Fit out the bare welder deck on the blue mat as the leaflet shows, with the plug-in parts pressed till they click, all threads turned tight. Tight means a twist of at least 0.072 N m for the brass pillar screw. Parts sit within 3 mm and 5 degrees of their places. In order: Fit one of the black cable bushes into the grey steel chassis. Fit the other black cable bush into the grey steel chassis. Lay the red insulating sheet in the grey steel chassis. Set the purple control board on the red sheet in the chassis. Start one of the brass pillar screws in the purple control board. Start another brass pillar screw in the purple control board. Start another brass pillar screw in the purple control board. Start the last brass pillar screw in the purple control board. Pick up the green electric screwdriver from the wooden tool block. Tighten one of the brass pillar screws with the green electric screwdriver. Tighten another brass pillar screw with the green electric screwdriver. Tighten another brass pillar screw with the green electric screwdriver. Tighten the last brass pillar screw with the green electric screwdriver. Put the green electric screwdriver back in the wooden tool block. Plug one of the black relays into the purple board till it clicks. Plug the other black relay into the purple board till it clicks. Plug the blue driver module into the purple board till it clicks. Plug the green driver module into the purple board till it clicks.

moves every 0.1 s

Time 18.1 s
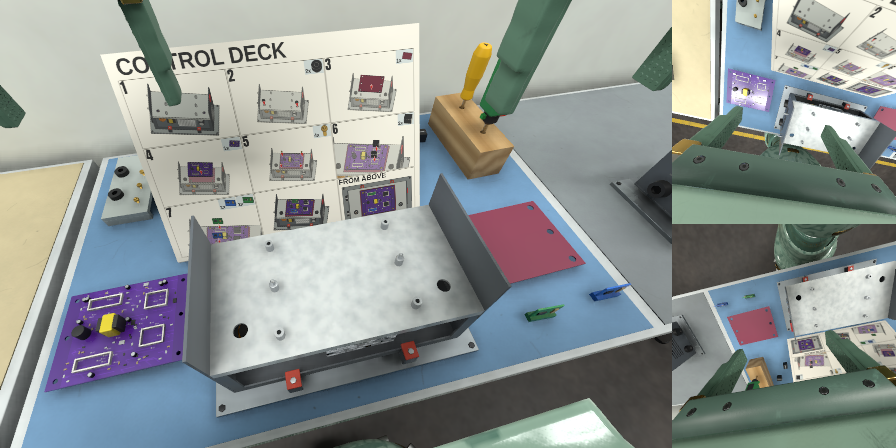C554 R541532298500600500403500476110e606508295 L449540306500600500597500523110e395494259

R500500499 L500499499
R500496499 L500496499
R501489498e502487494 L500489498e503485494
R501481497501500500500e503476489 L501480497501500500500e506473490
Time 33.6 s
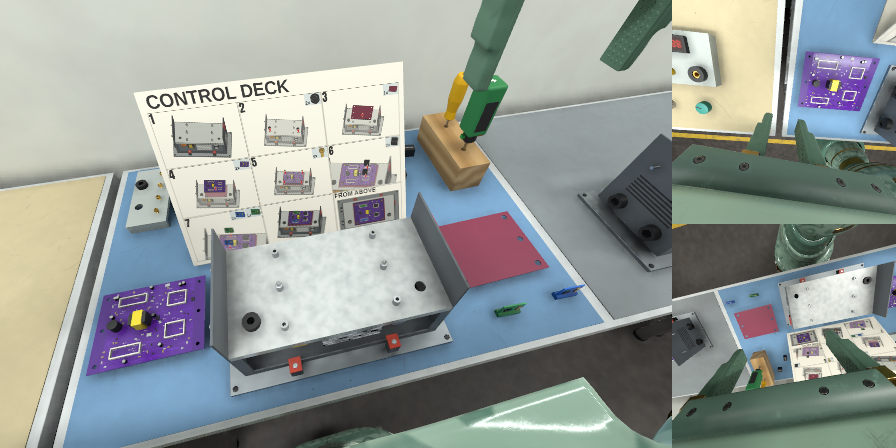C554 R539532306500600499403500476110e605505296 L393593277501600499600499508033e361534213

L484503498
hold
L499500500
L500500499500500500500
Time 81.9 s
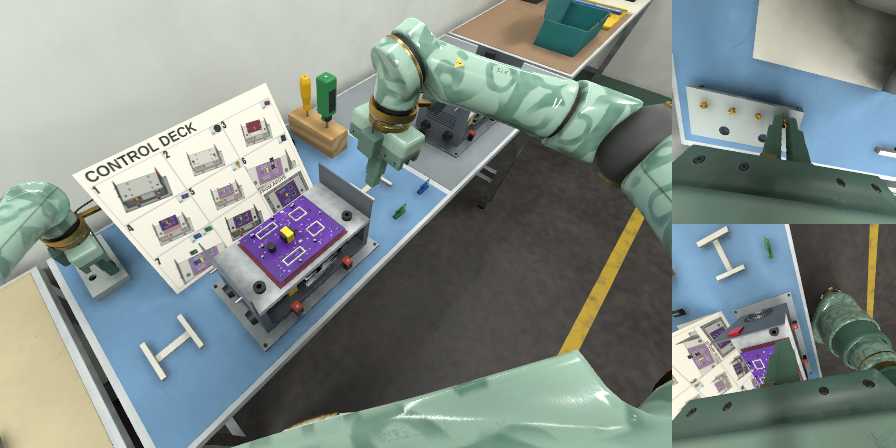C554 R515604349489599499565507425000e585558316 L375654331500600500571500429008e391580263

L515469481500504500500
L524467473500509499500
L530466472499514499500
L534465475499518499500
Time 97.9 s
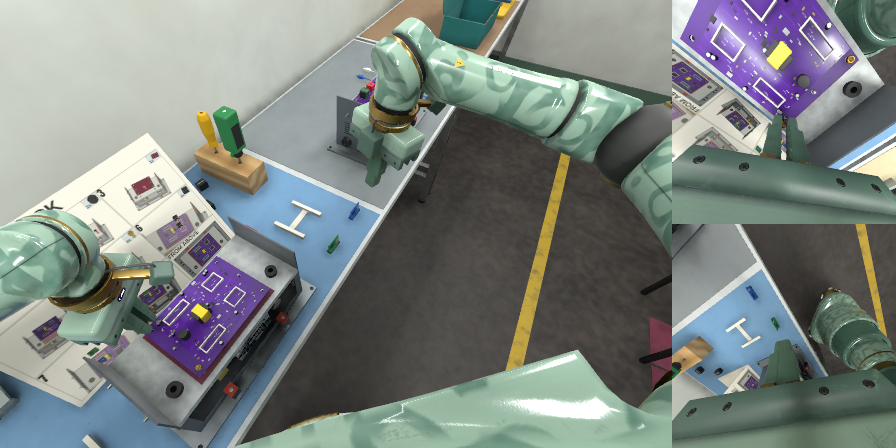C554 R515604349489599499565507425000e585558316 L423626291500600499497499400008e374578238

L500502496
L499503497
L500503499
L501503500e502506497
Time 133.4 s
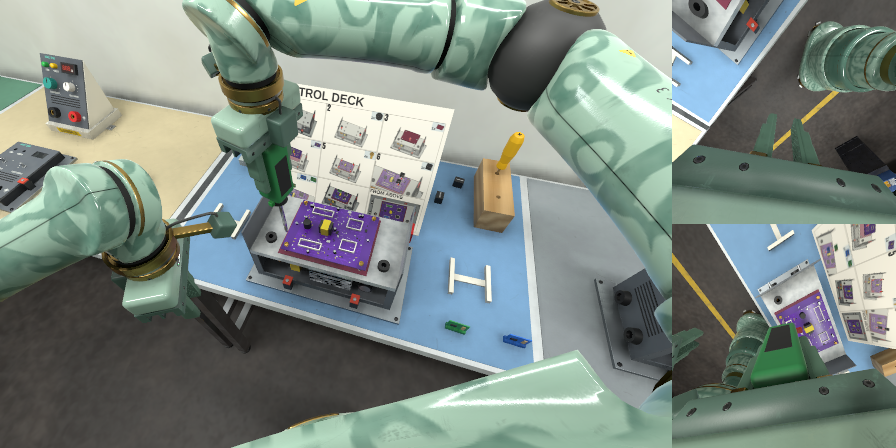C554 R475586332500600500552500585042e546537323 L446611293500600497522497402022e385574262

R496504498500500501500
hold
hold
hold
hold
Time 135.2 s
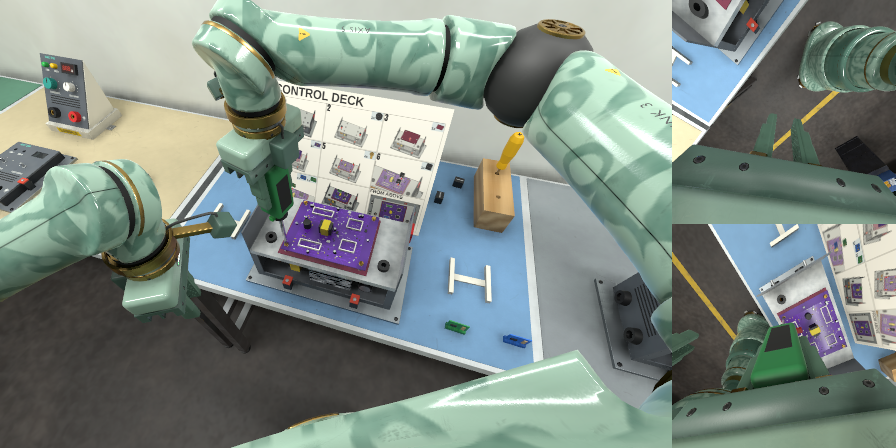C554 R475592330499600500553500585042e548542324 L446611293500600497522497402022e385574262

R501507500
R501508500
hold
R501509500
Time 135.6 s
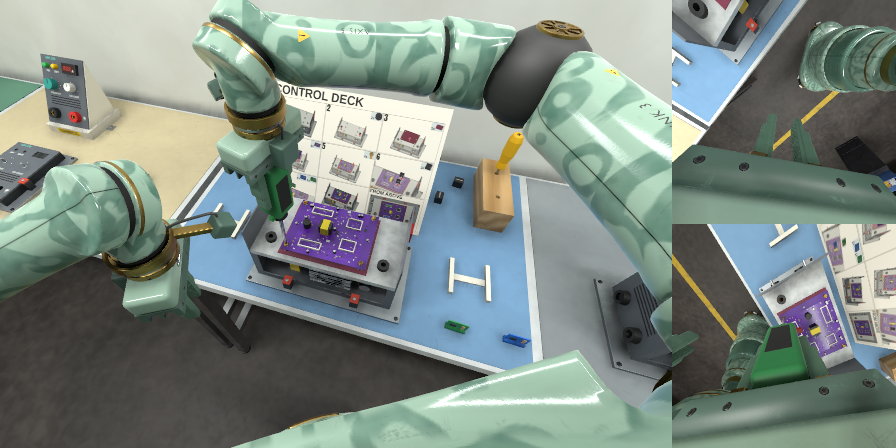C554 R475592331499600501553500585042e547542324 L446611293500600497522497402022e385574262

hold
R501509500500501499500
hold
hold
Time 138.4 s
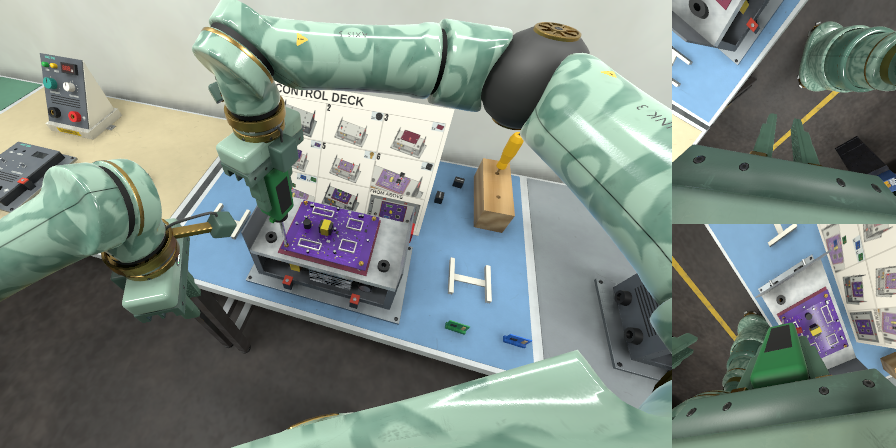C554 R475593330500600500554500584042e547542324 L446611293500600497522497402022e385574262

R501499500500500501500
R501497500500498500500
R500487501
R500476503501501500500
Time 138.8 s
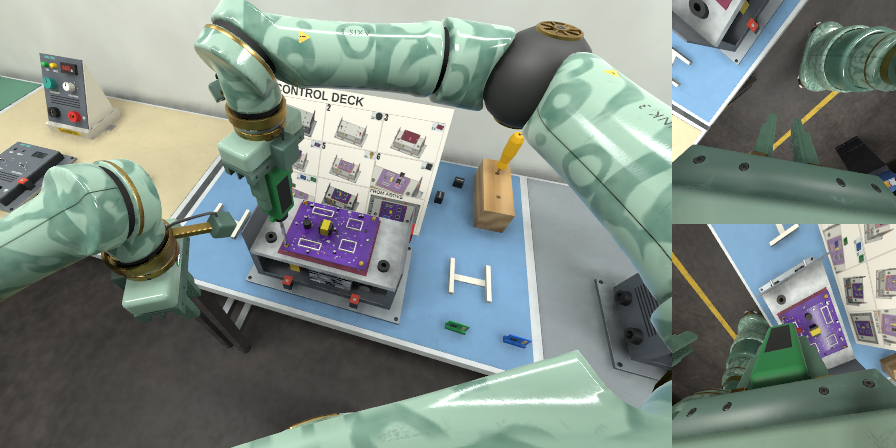C554 R475591331499600500553501585042e548541323 L446611293500600497522497402022e385574262

R502476508501507500500
R504483514500513500500
R505489519499517500500
R505492521500518500500
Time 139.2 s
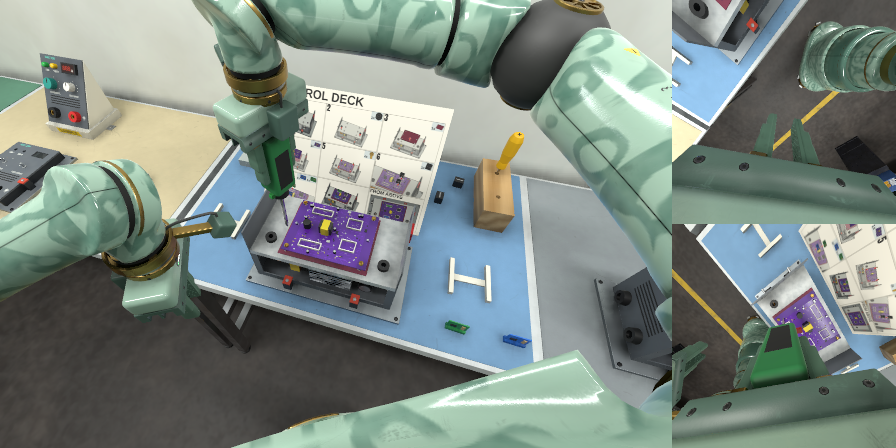C554 R477584337499600500567501574042e548537324 L446611293500600497522497402022e385574262

R505494521500518500500
R505496520500518500500
R506498520500519499500
R507500520500519499500
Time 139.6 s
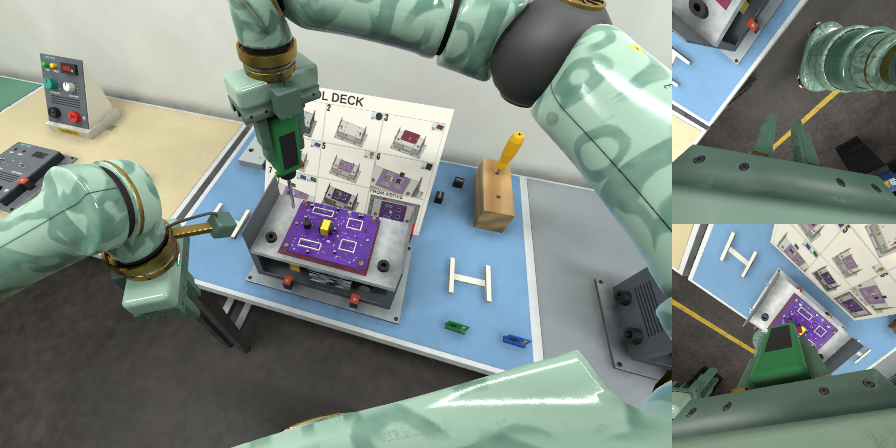C554 R479582346500600499585501553042e547536324 L446611293500600497522497402022e385574262

R507502520500518500500
R508504519500517500500
R507505515501515500500
R506505512501512500500
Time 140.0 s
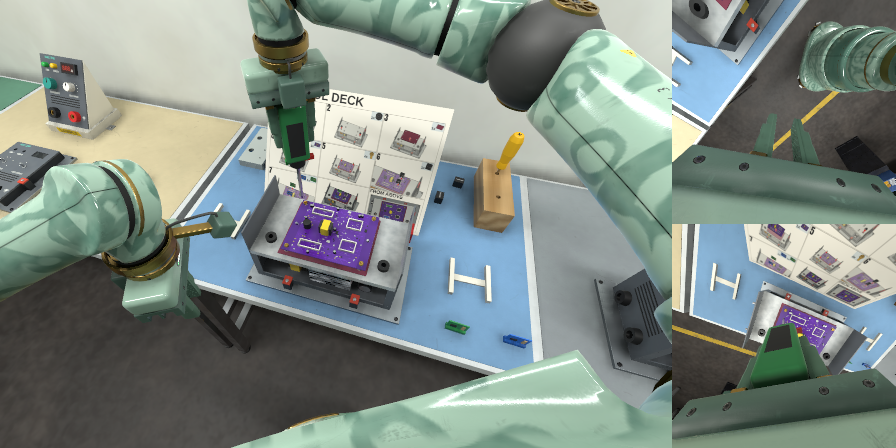C554 R482584354500600499596501529042e547537323 L446611293500600497522497402022e385574262

R505507508500507500500
R504509505500503500500
R502506502
hold
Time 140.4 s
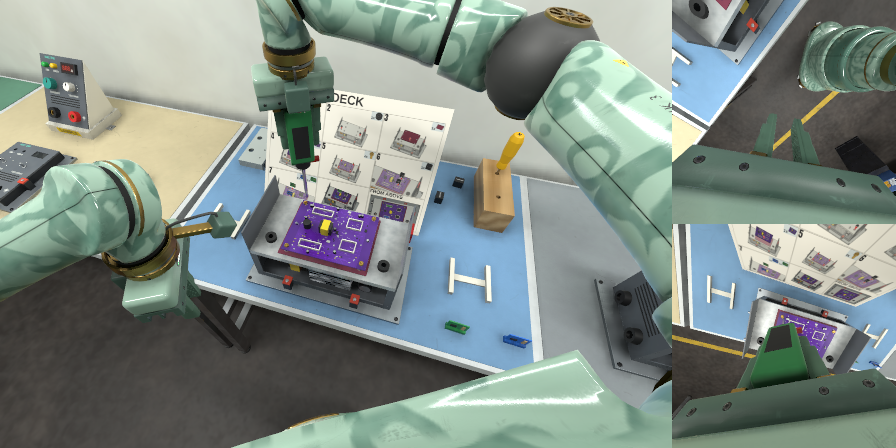C554 R483588357500600499597501523042e547540324 L446611293500600497522497402022e385574262

hold
R500498499
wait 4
R500498499
hold
R500498499
hold
hold
R499500499
R497503499
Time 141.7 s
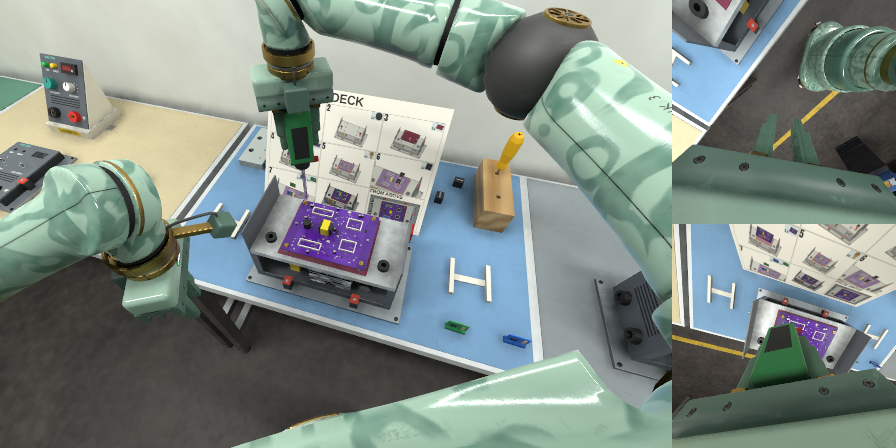C554 R483588357499600499597501523042e547540324 L446611293500600497522497402022e385574262

R498504499
R500504499
hold
R500500500
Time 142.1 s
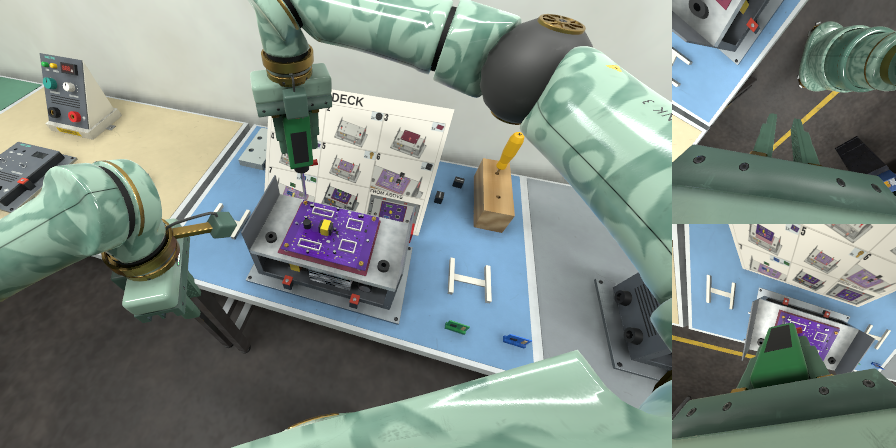C554 R482590357500600499597501523042e547541323 L446611293500600497522497402022e385574262

hold
R500499499
hold
R501501499
R501504499
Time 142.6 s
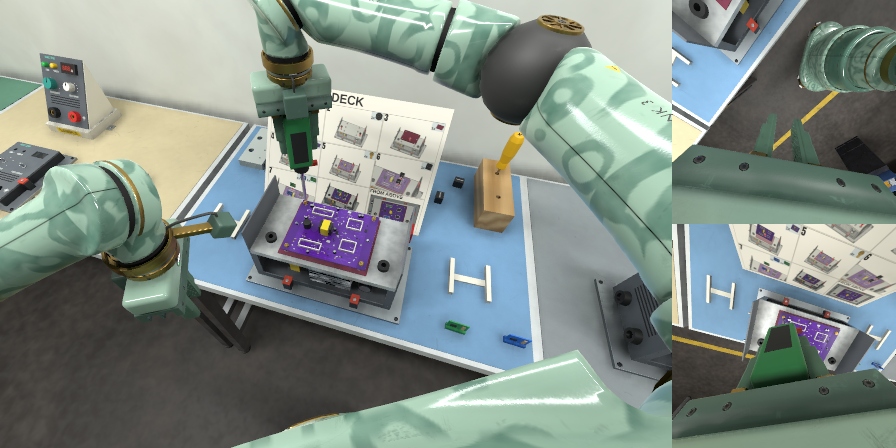C554 R482591357499600499597501523042e547541323 L446611293500600497522497402022e385574262

R500505499500501500500
R500505499
R501505499
R501507499
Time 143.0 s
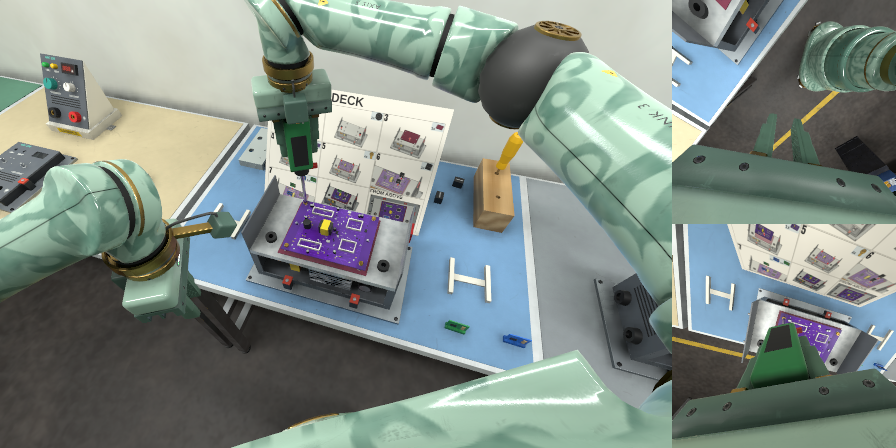C554 R482592357499600500598501522042e547542324 L446611293500600497522497402022e385574262

R501508499
R500509499
R501510500499501499500
hold
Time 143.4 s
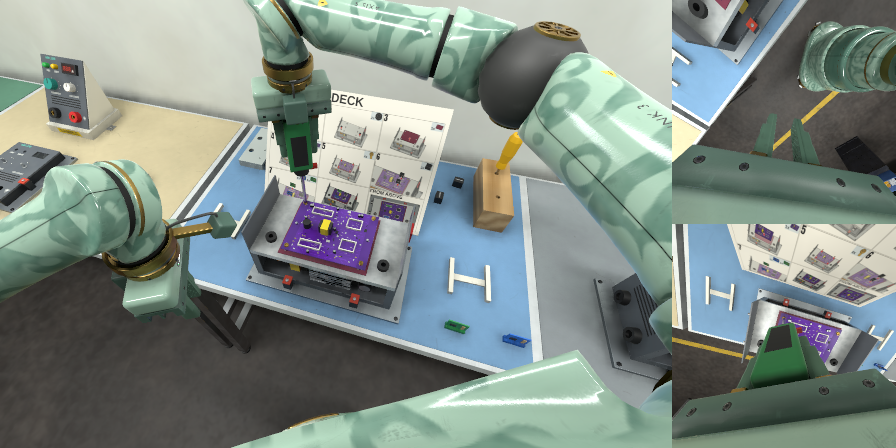C554 R482592357499600500598501521042e547542324 L446611293500600497522497402022e385574262

hold
hold
hold
R501509499499501500500
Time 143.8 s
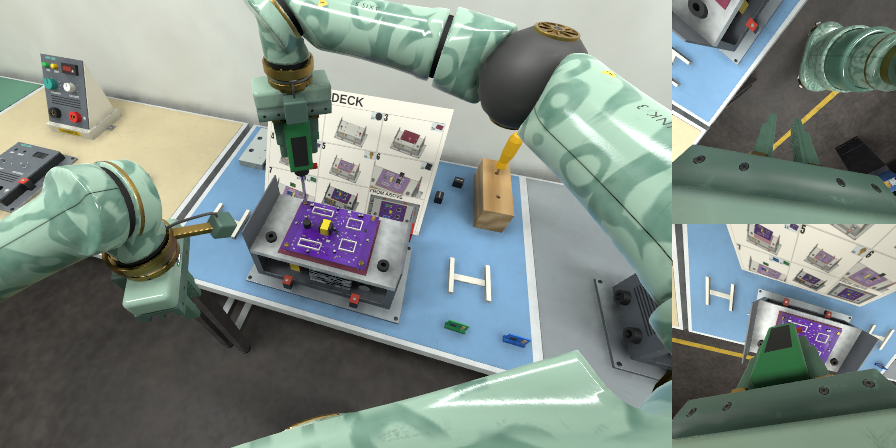C554 R482592357499600500598501521042e547542324 L446611293500600497522497402022e385574262

hold
R501510499
hold
R500509500499501499500
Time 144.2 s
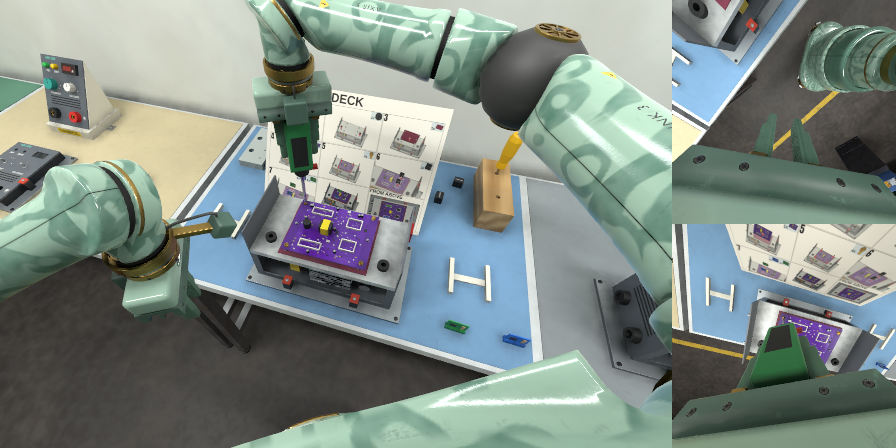C554 R482592357499600500598501520042e547543324 L446611293500600497522497402022e385574262

R500510500
hold
hold
hold
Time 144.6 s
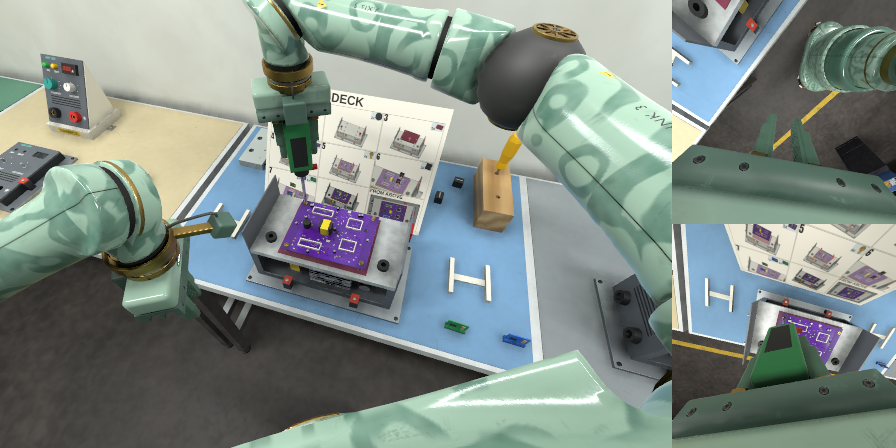C554 R482593357500600500598500520042e546543324 L446611293500600497522497402022e384574262

R501510499499501500500
hold
hold
hold
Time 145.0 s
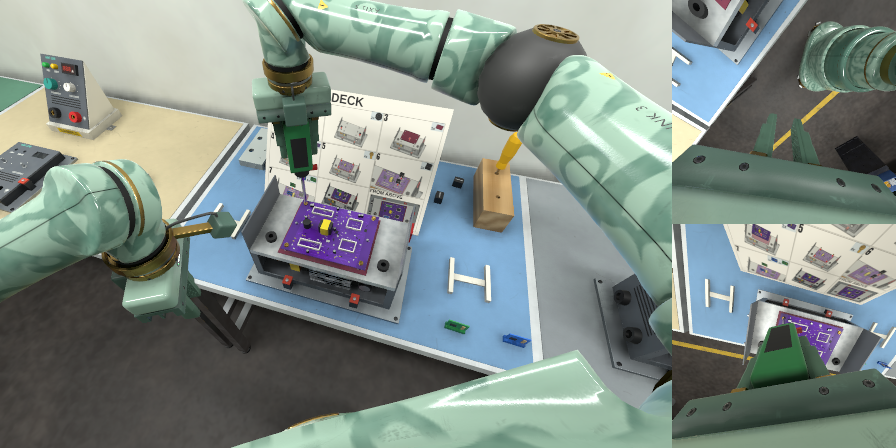C554 R482593357499600500598501519042e547543324 L446611293500600497522497402022e384574262

R501510500
R501510500499501500500
hold
hold
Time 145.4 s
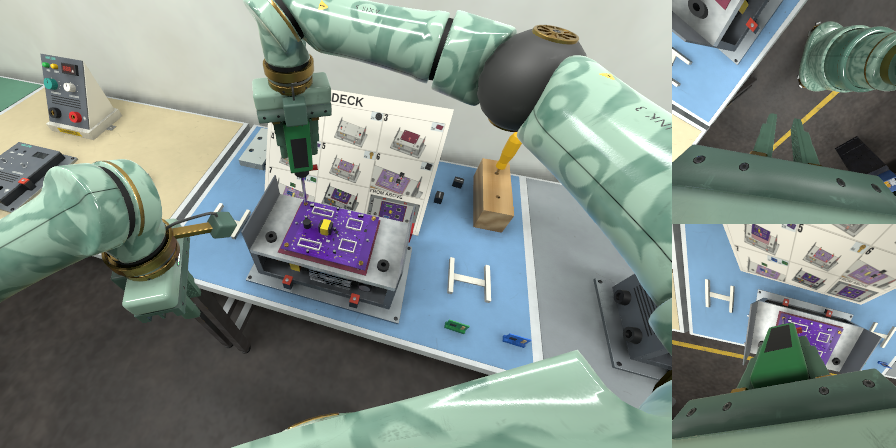C554 R482593357499600500598501518042e547543324 L446611293500600497522497402022e384574262

R500499501500500500500
hold
hold
hold
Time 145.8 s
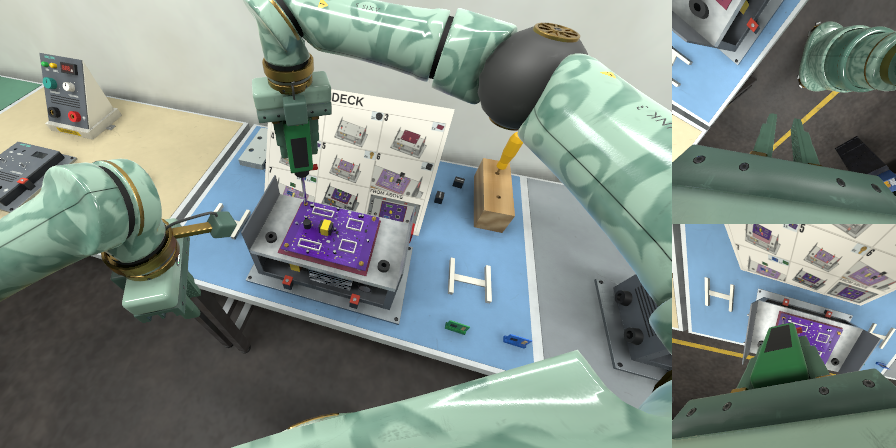C554 R482593357499600500598501520042e547543323 L446611293500600497522497402022e385574262

hold
R500499500501500500500
R500498500501497500500
R500489500
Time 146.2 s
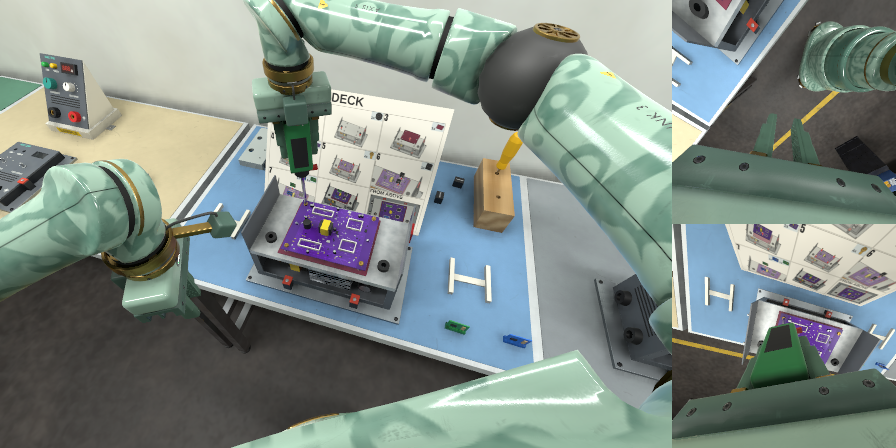C554 R482593357499600500598501521042e547543323 L446611293500600497522497402022e385574262

R503479499
R517476494500496500500
R533481489500493500500
R543487487500491500500
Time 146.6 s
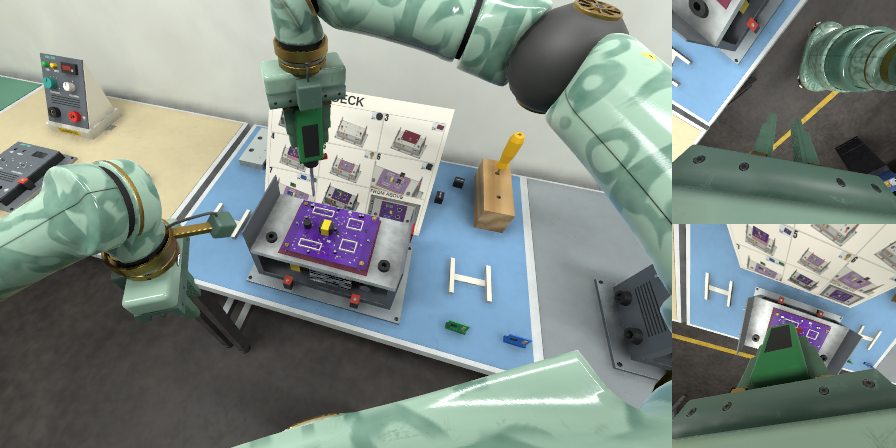C554 R490585355499600501596501527042e556538324 L446611293500600497522497402022e385574262

R547492485499489499500
R546496485499489499500
R543500486499490499500
R537504488499492499500
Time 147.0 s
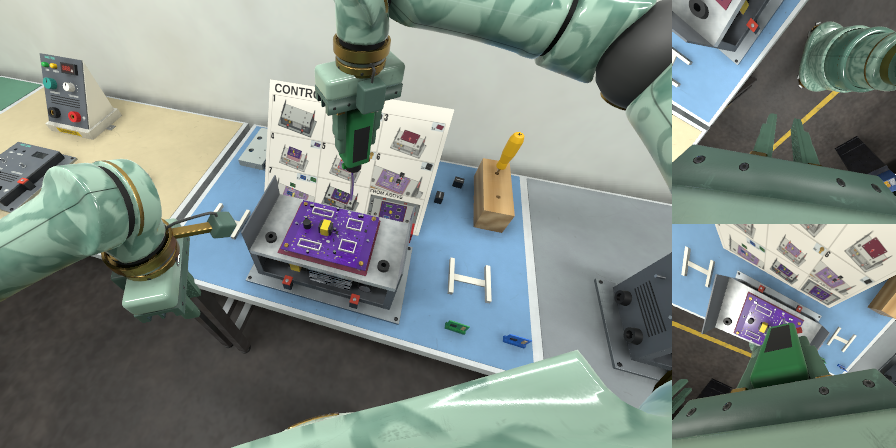C554 R509583349500600501591500541042e576536322 L446611293500600497522497402022e385574262

R530507491500493499500
R519509494
R510509497
R503505498
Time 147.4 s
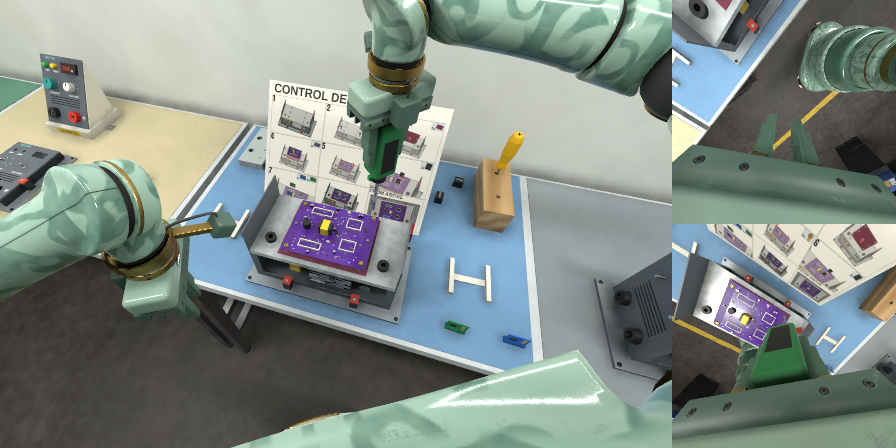C554 R518587346500600501588499547042e584538319 L446611293500600497522497402022e384574262

hold
hold
hold
hold
R501501498
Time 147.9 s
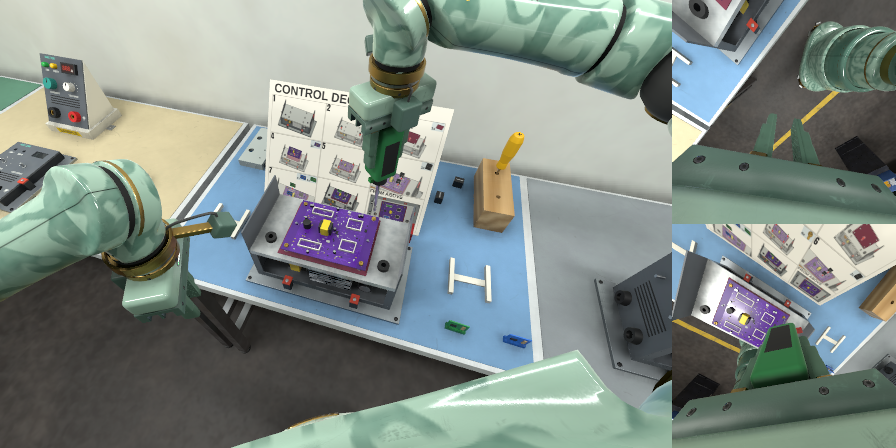C554 R518588346500600501588499547042e585538319 L446611293500600497522497402022e385574262

R502504497
R502505497
R501505498
hold
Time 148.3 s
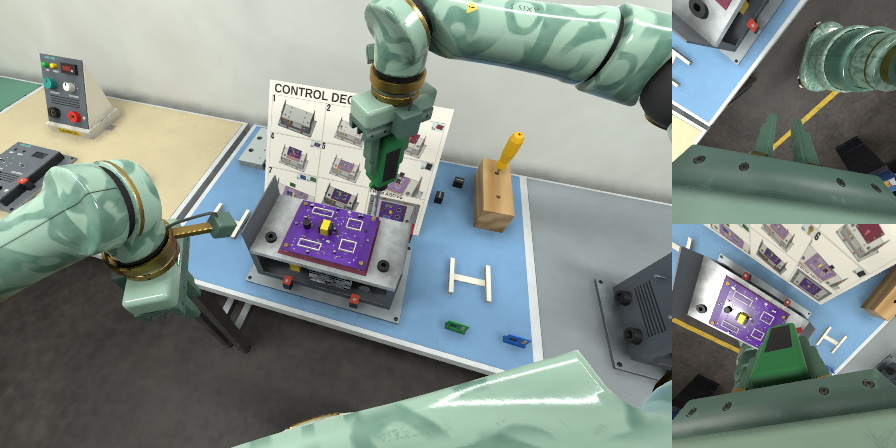C554 R518591345500600501588499547042e585540319 L446611293500600497522497402022e384574262

R500500500
hold
hold
R500499499
R499501499
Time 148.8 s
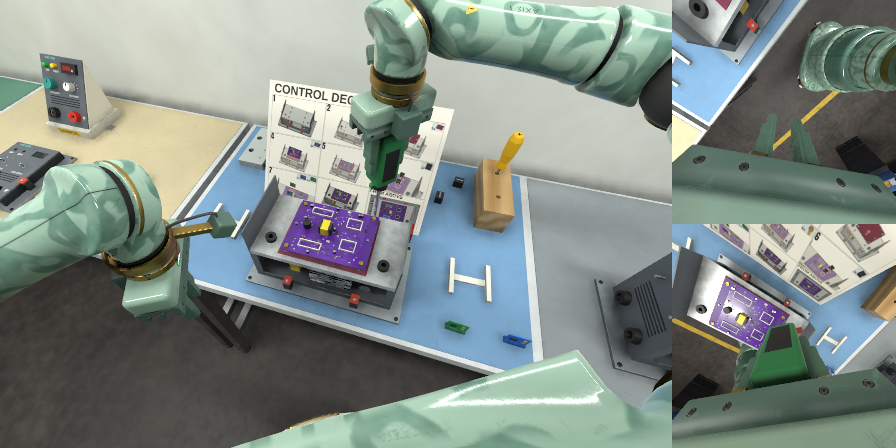C554 R518591345500600501588499547042e585540319 L446611293500600497522497402022e385574262

R499504498
R500506498
R500506499
R501507499
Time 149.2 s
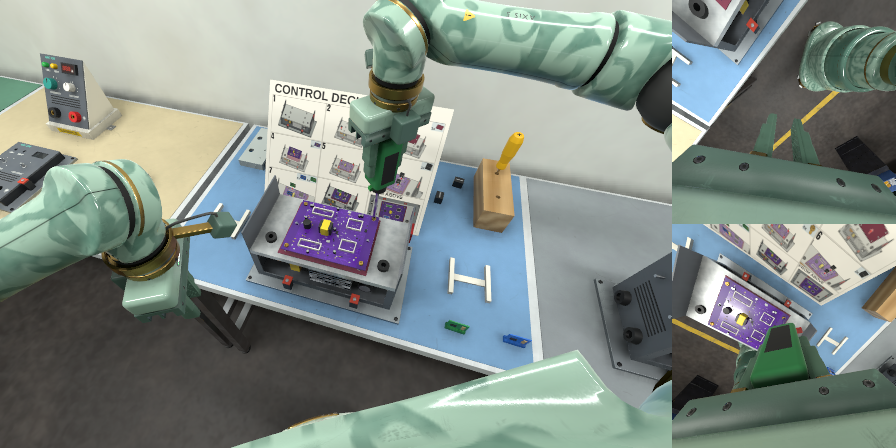C554 R518592345500600502588499547042e585541319 L446611293500600497522497402022e385574262

R501508499499501500500
R501509500
hold
hold
